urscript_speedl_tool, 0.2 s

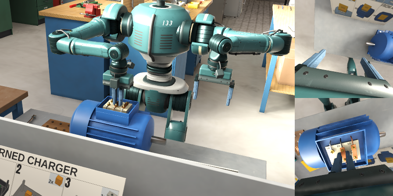R -87 600 1186, 0 100 0, 95 0 -31, 13. L 265 525 1101, -1 100 0, -95 -1 31, 110. Base. Camera 850, 2 44 90, 100 -5 0

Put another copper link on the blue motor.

speedl(in_tool([0.001, 0.000, 0.002, 0.00, 0.00, 0.00]), a=5) # right
rq_move(190) # right
speedl(in_tool([0.000, 0.000, 0.000, 0.00, 0.00, 0.00]), a=5) # left
rq_move(0) # left
set_base([0.000, 0.000, 0.00])
